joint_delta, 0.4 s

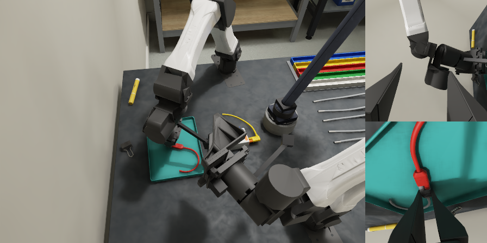R joints 47 33 84 61 113 77, 359 -15 20, 32 -24 -92, 51 86 -4, 16. L joints 0 -25 162 -61 23 104, 273 125 244, 37 -92 10, 3 -9 -100, 75. Camera 413 436 700, -13 -60 -79, -96 26 -4

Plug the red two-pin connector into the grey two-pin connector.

R499500500502500504515
